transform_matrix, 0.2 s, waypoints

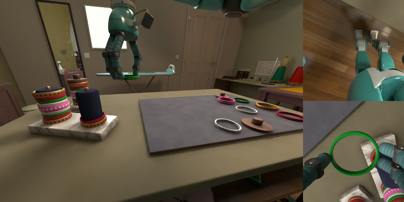R 478 -168 168, -1 1 -100, -49 87 1, 63, tips 0 -39 145, 12 41 146, -12 40 147. L 328 179 304, 0 0 -100, 0 -100 0, 126, tips 0 75 145, 12 -74 147, -12 -74 147. Base. Head -34 20. Camera 181 -52 192, 78 -53 -34, -56 -83 0
right matrix: -0.873 -0.488 -0.006 0.478 -0.488 0.873 0.011 -0.168 0.000 0.013 -1.000 0.168; gripper: 0.063; thumb: 0.000 -0.039 0.145; index: 0.012 0.041 0.146; middle: -0.012 0.040 0.147
left matrix: 1.000 0.000 -0.002 0.328 0.000 -1.000 0.004 0.179 -0.002 -0.004 -1.000 0.304; gripper: 0.126; thumb: 0.000 0.075 0.145; index: 0.012 -0.074 0.147; middle: -0.012 -0.074 0.147
base: 0.000 0.000 0.000
head: -0.595 0.350

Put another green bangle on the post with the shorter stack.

right matrix: -0.873 -0.488 -0.001 0.491 -0.488 0.873 0.018 -0.114 -0.008 0.017 -1.000 0.173; gripper: 0.059; thumb: 0.000 -0.037 0.145; index: 0.012 0.040 0.146; middle: -0.012 0.039 0.147
left matrix: 1.000 0.000 -0.002 0.328 0.000 -1.000 0.002 0.179 -0.002 -0.002 -1.000 0.304
head: -0.592 0.349
